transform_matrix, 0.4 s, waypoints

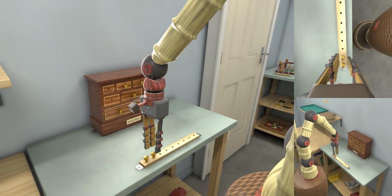R 388 223 66, -1 0 -100, -96 -29 1, 29. Base. Camera -142 471 462, 86 -36 -35, -39 -92 0
matrix: 0.294 -0.956 -0.007 0.388 -0.956 -0.294 -0.004 0.223 0.001 0.008 -1.000 0.066; gripper: 0.029
base: 0.000 0.000 0.000

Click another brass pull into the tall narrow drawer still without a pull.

matrix: 0.294 -0.956 -0.007 0.389 -0.956 -0.294 -0.003 0.223 0.001 0.007 -1.000 0.046
